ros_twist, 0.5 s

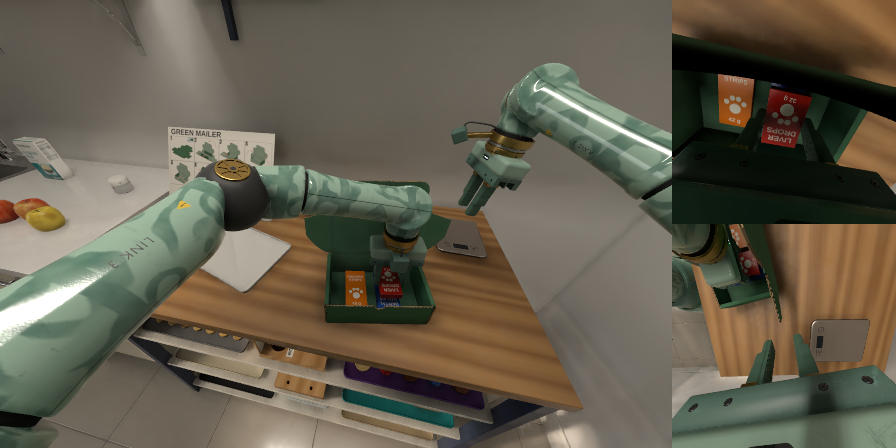R 602 -195 230, -2 15 -99, 99 15 0, 27. L 505 -50 63, -1 0 -100, 15 -99 -1, 49. Base. Head 11 39. Camera 151 15 505, 76 14 -63, 18 -98 0

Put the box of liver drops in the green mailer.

right_twist: {linear: {x: 0.000, y: 0.000, z: 0.000}, angular: {x: 0.00, y: 0.00, z: 0.00}}
right_gripper: {position: 0.027}
left_twist: {linear: {x: 0.007, y: 0.000, z: -0.046}, angular: {x: 0.00, y: 0.01, z: 0.00}}
left_gripper: {position: 0.064}
cmd_vel: {linear: {x: 0.000, y: 0.000}, angular: {z: 0.000}}
head: {pan: 0.00, tilt: 0.00}
